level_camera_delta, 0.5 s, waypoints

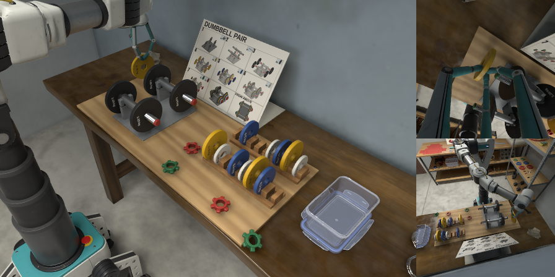R -270 652 1242, 0 100 0, 70 0 -71, 4, tips 0 -14 198, 1 5 197, -4 5 198. Base. Camera 797, 0 66 75, 100 0 0

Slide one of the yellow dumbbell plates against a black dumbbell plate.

R500500500501500500529t500526490i475481485m527481484 B500500500
